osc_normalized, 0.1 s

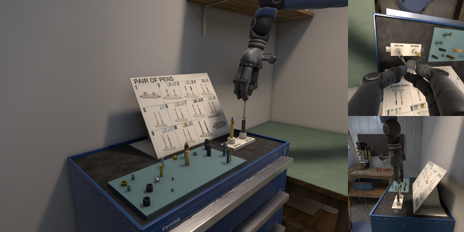R 632 -428 187, 11 22 -97, 15 96 24, 0, tips 0 -9 176, 15 10 178, -15 6 176. Base. Camera 304 400 312, 62 -75 -23, -77 -63 -2

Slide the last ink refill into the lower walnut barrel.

[0.004, -0.002, -0.010, 0.000, 0.000, 0.000, 1.00, 0.000, 0.000, 0.000, 0.000, 0.000, 0.000, 0.000, 0.000, 0.000, 0.000, 0.000, 0.000]
